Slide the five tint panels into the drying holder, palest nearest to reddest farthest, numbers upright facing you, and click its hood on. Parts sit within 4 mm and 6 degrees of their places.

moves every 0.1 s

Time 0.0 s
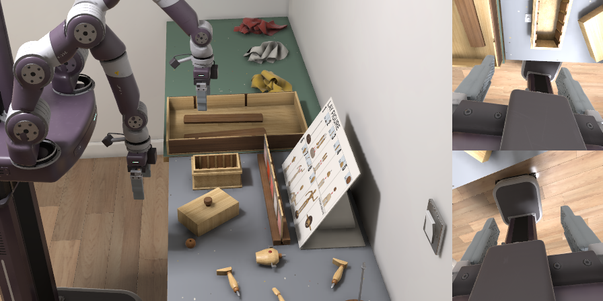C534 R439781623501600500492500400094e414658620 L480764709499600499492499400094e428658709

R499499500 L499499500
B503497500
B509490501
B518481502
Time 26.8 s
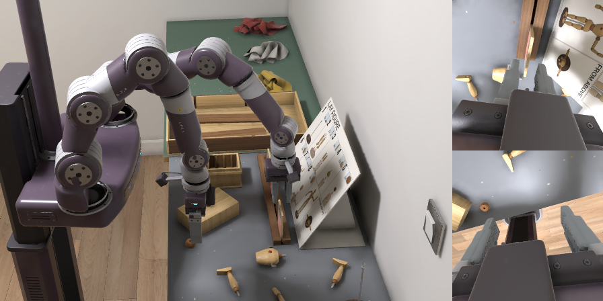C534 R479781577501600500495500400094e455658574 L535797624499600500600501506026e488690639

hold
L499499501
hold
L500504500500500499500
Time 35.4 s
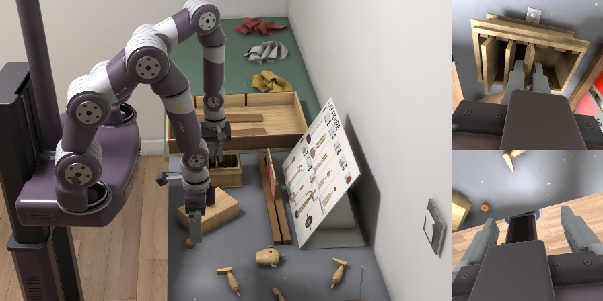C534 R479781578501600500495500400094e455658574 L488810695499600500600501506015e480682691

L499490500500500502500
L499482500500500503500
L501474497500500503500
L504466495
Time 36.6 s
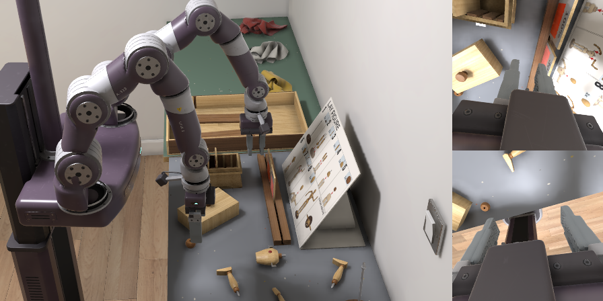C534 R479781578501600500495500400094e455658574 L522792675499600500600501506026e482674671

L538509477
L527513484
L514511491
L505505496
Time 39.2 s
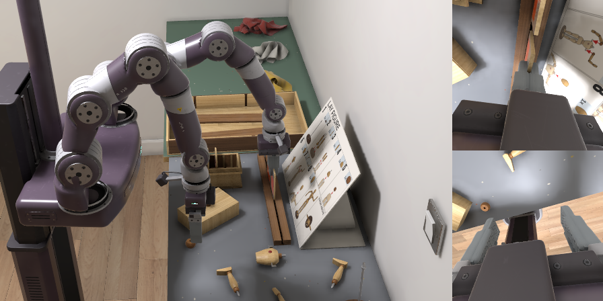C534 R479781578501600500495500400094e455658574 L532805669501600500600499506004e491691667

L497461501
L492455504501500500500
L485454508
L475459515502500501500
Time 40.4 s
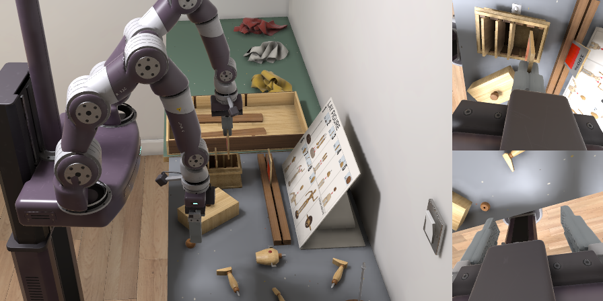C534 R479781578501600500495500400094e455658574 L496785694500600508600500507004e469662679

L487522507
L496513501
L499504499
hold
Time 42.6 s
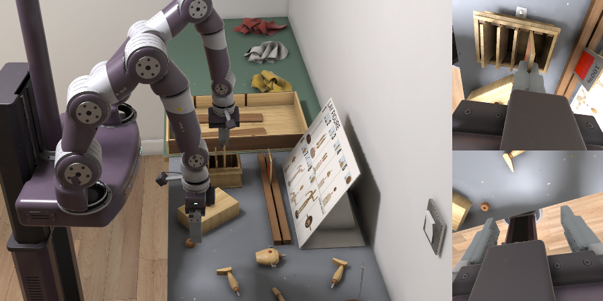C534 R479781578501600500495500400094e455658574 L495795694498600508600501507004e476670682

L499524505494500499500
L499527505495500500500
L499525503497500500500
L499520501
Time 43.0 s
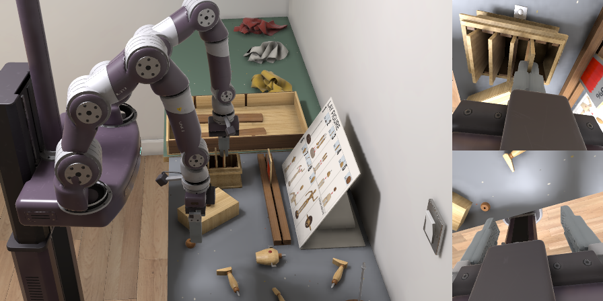C534 R479781578501600500494500400094e455658574 L494806695499600500600501507004e480680689

L499513500
L499506500501500500511
L499501500500500500500
hold
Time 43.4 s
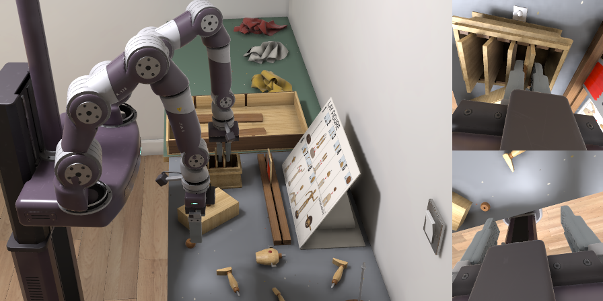C534 R479781578501600500495500400094e455658574 L494810695499600500600501506015e482683690

hold
hold
hold
hold
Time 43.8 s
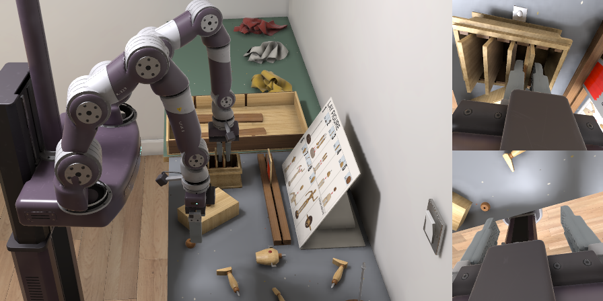C534 R479781578501600500495500400094e455658574 L494810695499600500600501506015e482683690

L499489500
L500478500
L502468499
L506464498500500500511
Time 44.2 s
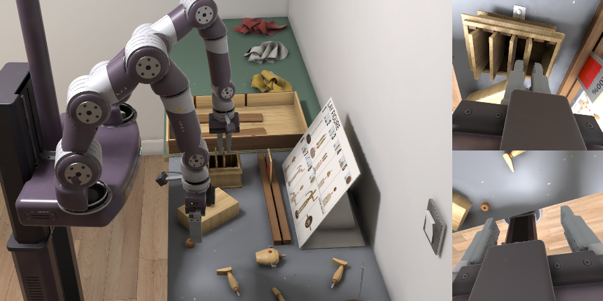C534 R479781578501600500495500400094e455658574 L495800695499600500600501506015e478676688

L521468497
L537476496
L548486495
L551494494
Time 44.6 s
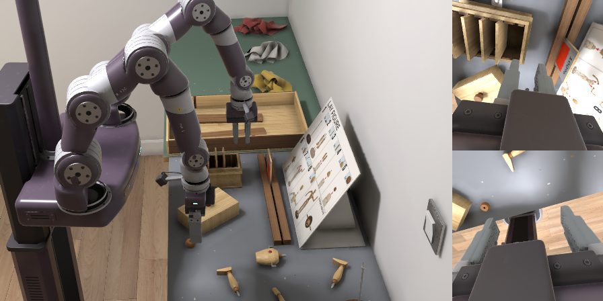C534 R479781578501600500495500400094e455658574 L511792694499600500600501506026e478672683

L551501494500500499500
L548506495
L536510496
L522513498
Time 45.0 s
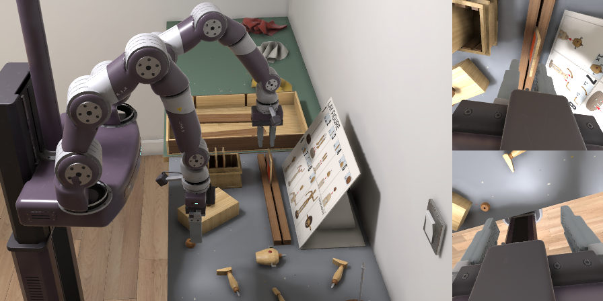C534 R479781578501600500495500400094e455658574 L528794692498600500600502506026e485683680

L509510499
hold
hold
hold
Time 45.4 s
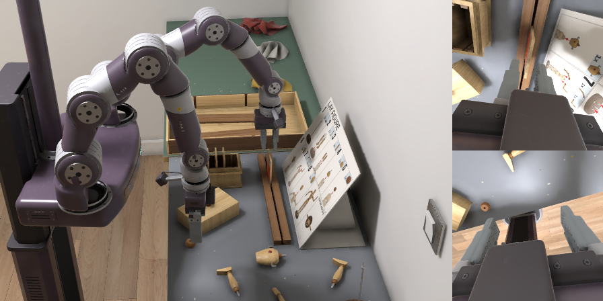C534 R479781578501600500495500400094e455658574 L531797692499600500600501506026e487686680

L500505499
L501512500501499499500
L501520500
L500523499500500499500
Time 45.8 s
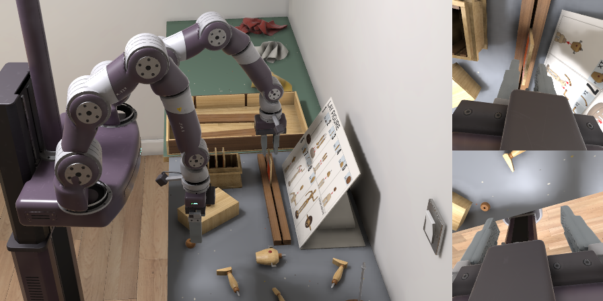C534 R479781578501600500495500400094e455658574 L531804692500600501600500507026e488689680

L499521499
L500516500
L499509500
L499504499
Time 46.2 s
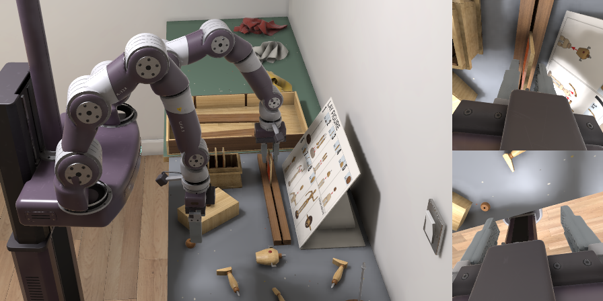C534 R479781578501600500495500400094e455658574 L531810692500600500600500507026e490695681

hold
hold
L499499500500500500474
hold
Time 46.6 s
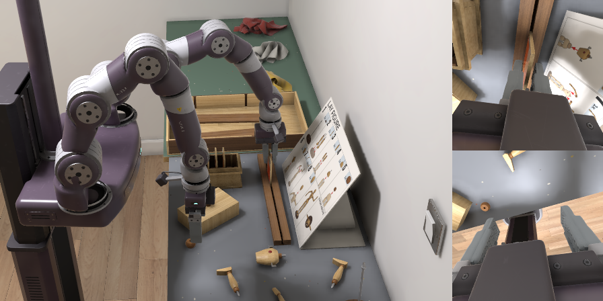C534 R479781578501600500495500400094e455658574 L531810692500600500600500507005e490696681

hold
hold
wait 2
L499489499
L499479499
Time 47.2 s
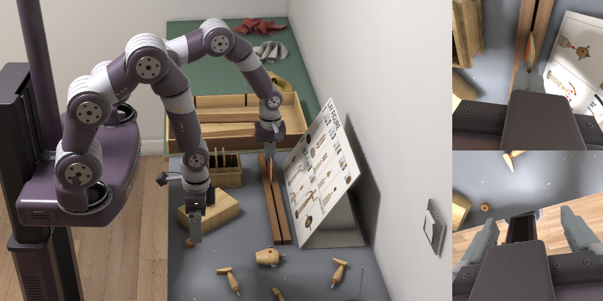C534 R479781578501600500495500400094e455658574 L531808692500600500600500507004e490695681

L498468499
L497462499
L493456500
L488453501501500501500
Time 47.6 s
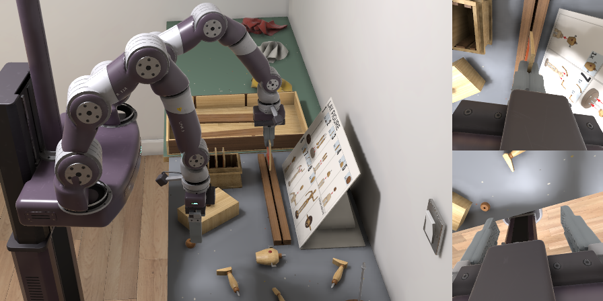C534 R479781578501600500495500400094e455658574 L530792692501600501600499507004e485683680

L477456502502500501500
L466464502503500501500
L456478503503500501500
L451492504504500502500
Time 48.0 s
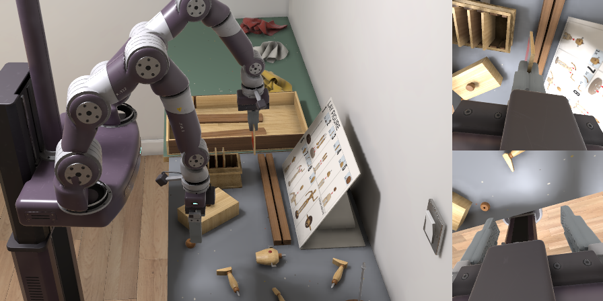C534 R479781578501600500495500400094e455658574 L518780693501600504600499507004e475667678

L452508505504500502500
L458519504503500501500
L473523502502500501500
L488521500
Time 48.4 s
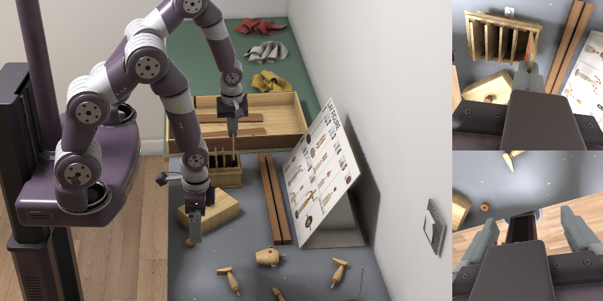C534 R479781578501600500495500400094e455658574 L501787695499600509600500507004e472665680

L496512499
L498504499
hold
hold
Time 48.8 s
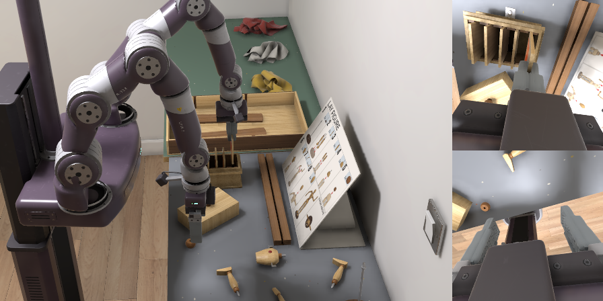C534 R479781578501600500495500400094e455658574 L501790695499600509600500507004e474668681

hold
hold
L500500499
L500502499
L500503498
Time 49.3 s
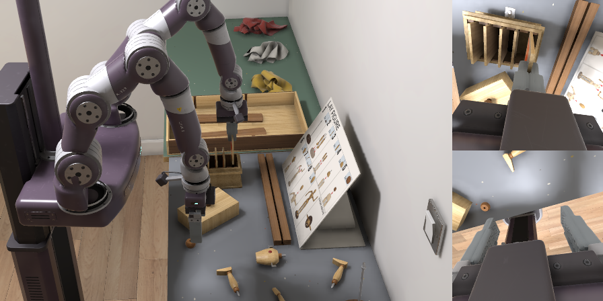C534 R479781578501600500495500400094e455658574 L501790695499600509600500507004e474668681

L499504497
L499504497
L499505497
L499505498
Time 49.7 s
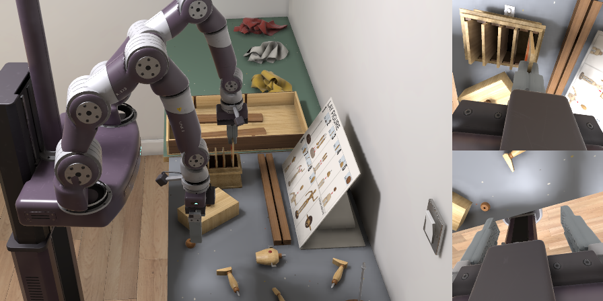C534 R479781578501600500495500400094e455658574 L501792694499600509600500507004e476670680

L499504499
L499503499500499500500
hold
L499500499500500500500
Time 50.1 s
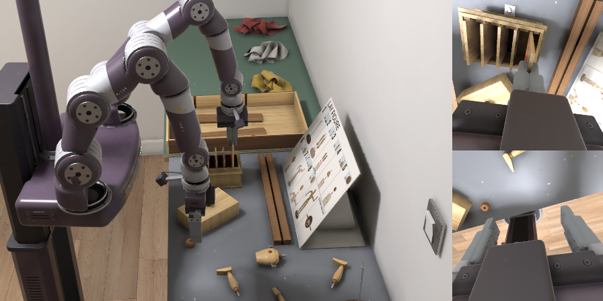C534 R479781578501600500495500400094e455658574 L501794694499600510600501507004e477671680

L499499499
hold
L499503500499500500500
L499511503496500500500
L499519504494500499500
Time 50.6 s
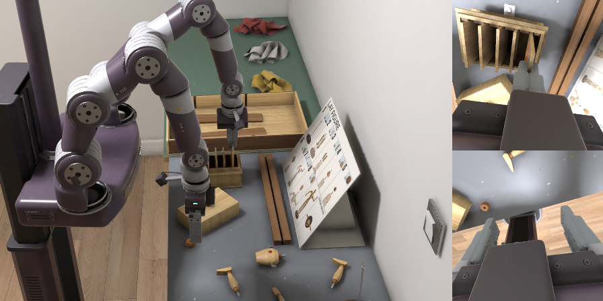C534 R479781578501600500495500400094e455658574 L501797695498600506600501507004e478673682

L499525504494500499500
L499526503496500499500
L499524501
L499517500
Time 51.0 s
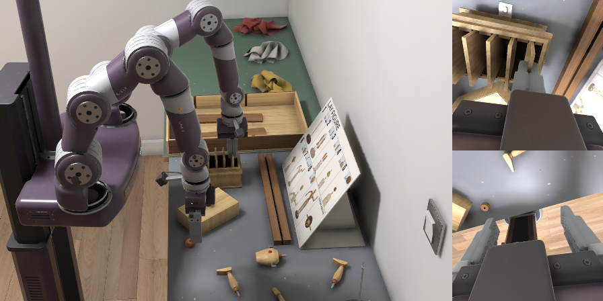C534 R479781578501600500494500400094e455658574 L501808696499600501600501507004e482682687

L499509500
L500503500500500500511
hold
hold
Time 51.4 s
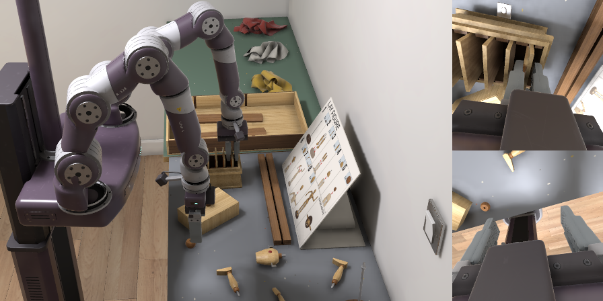C534 R479781578501600500495500400094e455658574 L501810696499600501600501507015e483685688

L499499499
hold
hold
hold
L499488499
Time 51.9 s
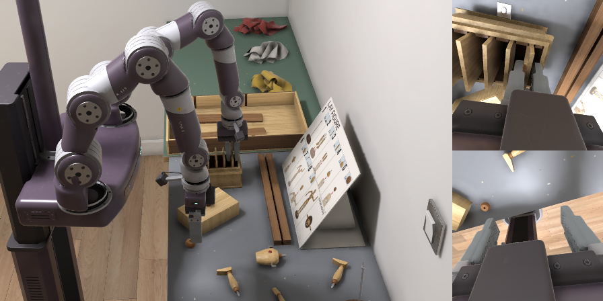C534 R479781578501600500495500400094e455658574 L501810696499600501600501507015e483685688

L498476498
L496468491500497500500
L493467481500493500537
L489474466500488499500
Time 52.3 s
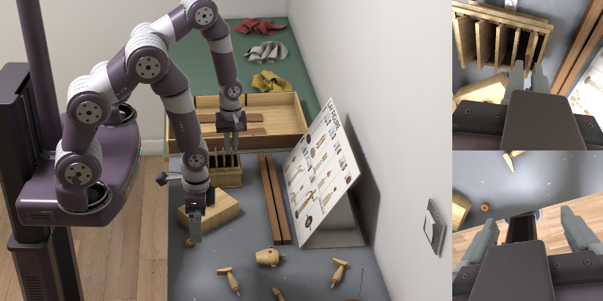C534 R479781578501600500494500400094e455658574 L500798692499600501599501512021e478674684

L485484453500484500500
L483492446499481500500
L482497444499480500500
L482502444499480500500
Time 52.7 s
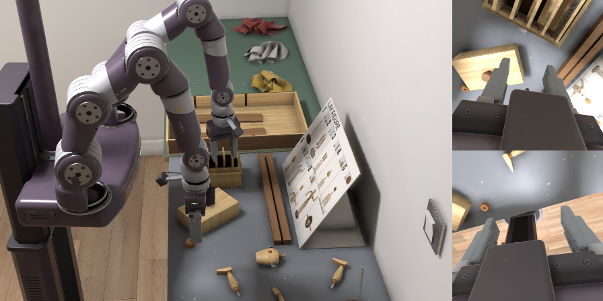C534 R479781578501600500494500400094e455658574 L495794674500600501594500533052e476668669

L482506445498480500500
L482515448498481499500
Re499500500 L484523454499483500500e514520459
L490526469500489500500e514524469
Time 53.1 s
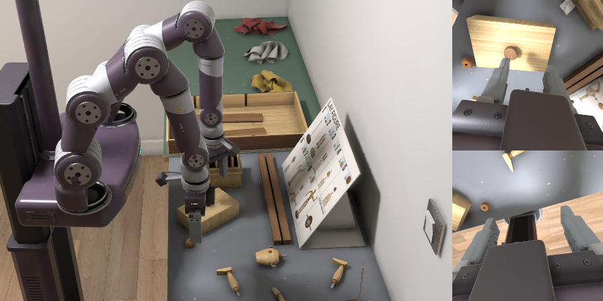C534 R479781578501600500495500400094e455658574 L487800650500600500580500560052e480673651

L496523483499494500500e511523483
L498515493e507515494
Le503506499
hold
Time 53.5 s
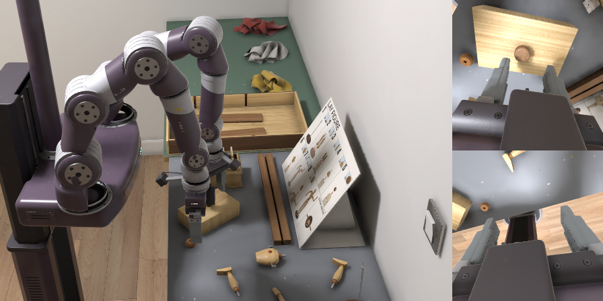C534 R479781578501600500495500400094e454658574 L486807646500600500577500564052e483679647

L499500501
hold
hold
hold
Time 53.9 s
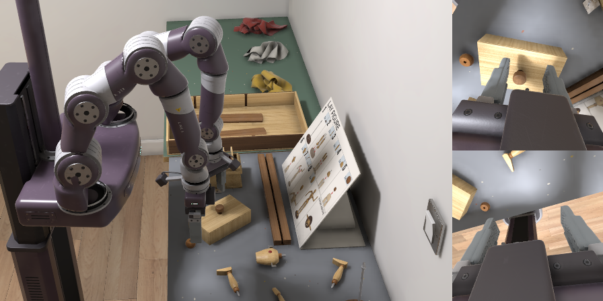C534 R479781578501600500495500400094e454658574 L486807646500600500577500564052e483679647

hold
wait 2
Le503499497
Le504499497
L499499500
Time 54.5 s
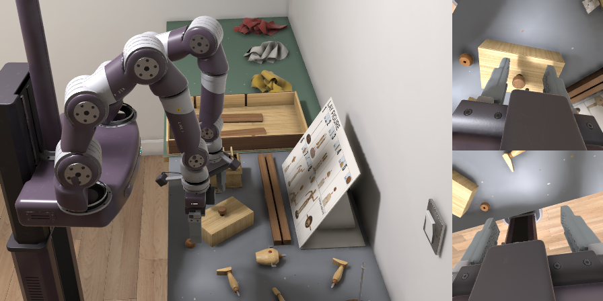C534 R479781578501600500495500400094e454658574 L486807646500600500577500564052e483679647

L503499493
L509498483
L512497478501500500500
L511497480500500500500
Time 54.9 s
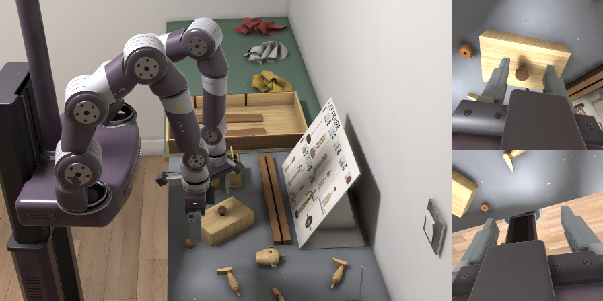C534 R479781578501600500494500400094e454658574 L489806640500600500577500564052e482679643

L509498483
L507498487500501499500
L504498493
L501499498
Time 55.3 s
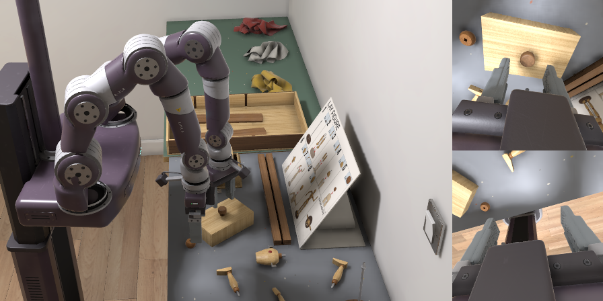C534 R479781578501600500495500400094e454658574 L493806635500600500577500564052e481679639

hold
hold
L499510500
L499521500
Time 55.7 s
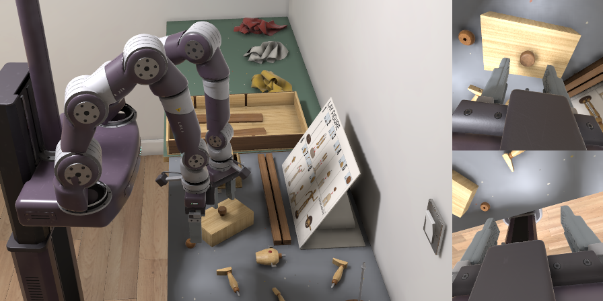C534 R479781578501600500495500400094e454658574 L493807635500600500577500563052e482680639

L499526500
L499523500
L499515501
L499506501
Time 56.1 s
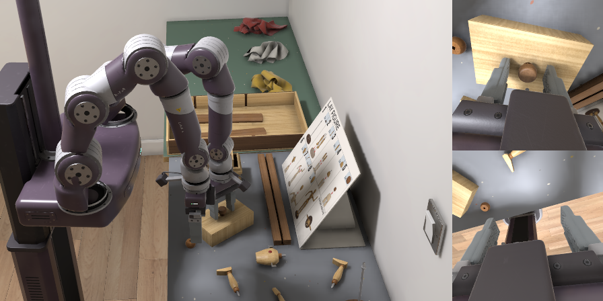C534 R479781578501600500495500400094e454658574 L493817635500600500577500563052e486689637

L499501500
Le490502504
Le490501504
L499499500500500500460
L499499500500500500460e490501504
L499499500500500500460e490501504
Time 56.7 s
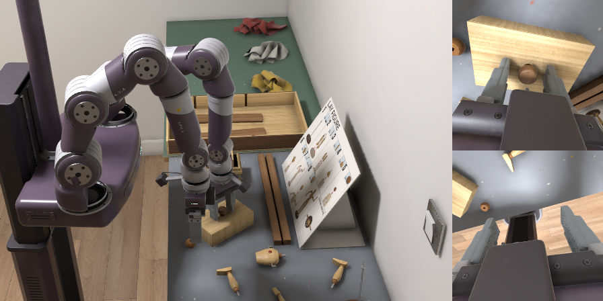C534 R479781578501600500495500400094e454658574 L492818635500600500577500563052e486690637

Le490501505
L499499500500500500460e489501505
L499499501500500500490
L500499501500500500490
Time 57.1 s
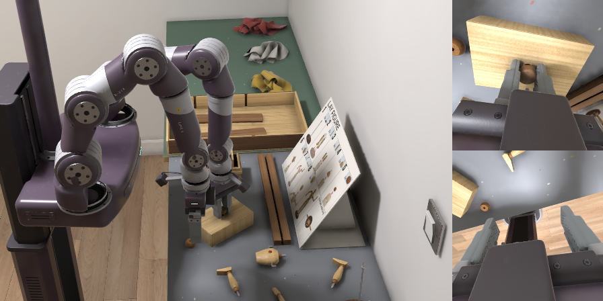C534 R479781577501600500495500400094e454658574 L492818635500600500577500563025e486690637

L500499500499500500490
Le490502504
Le490502504
Le490502504
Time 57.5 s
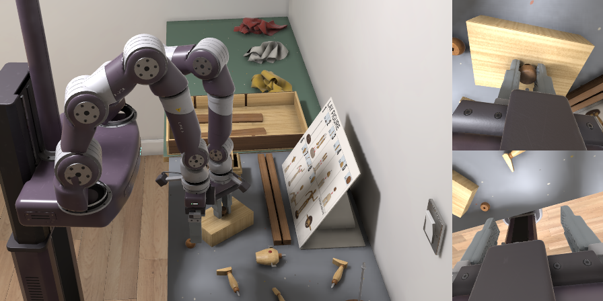C534 R479781578501600500495500400094e454658574 L493818635500600500577500563025e486690637

Le490502504
Le490502504
L499499500500500500500
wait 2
L499490501
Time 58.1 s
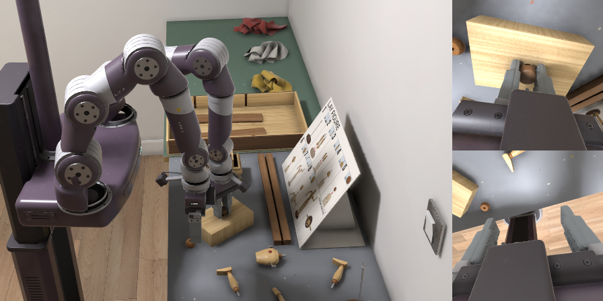C534 R479781578501600500495500400094e454658574 L493818635500600500577500563025e486690637

L499479501
L499468501
L498461502500501500500
L498455508500503500500
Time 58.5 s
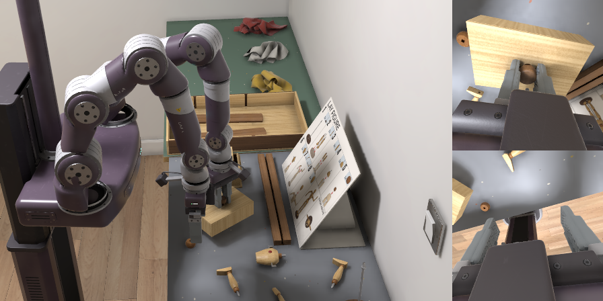C534 R479781578501600500495500400094e454658574 L493806635501600500578500563025e481678639

L497453516500505501500
L497458527500507501500
L496465537501510500500
L496475545501513500500
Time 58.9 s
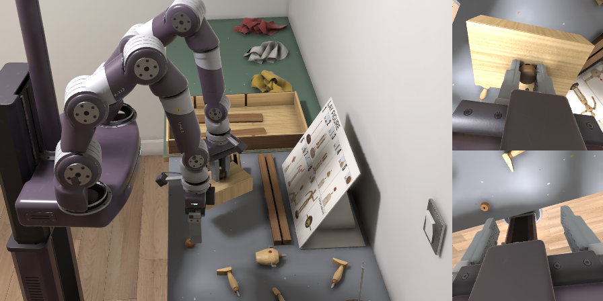C534 R479781577501600500495500400094e454658574 L492790643501600499583500556025e471663650

L496484549501514500500
L495492552501515501500
L495497553501516501500
L495499553501516500500
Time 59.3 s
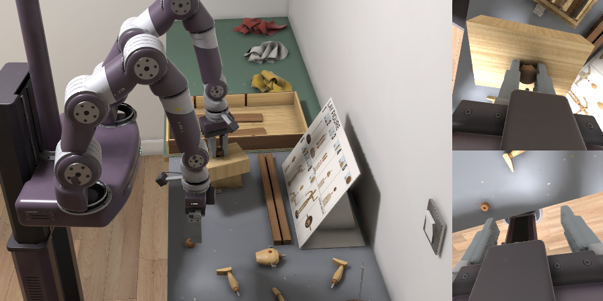C534 R479781578501600500495500400094e454658574 L491784666500600498594500535025e468659665

L495500553501515500500
L494502552501515500500
L494504550501515500500
L496507540502512500500
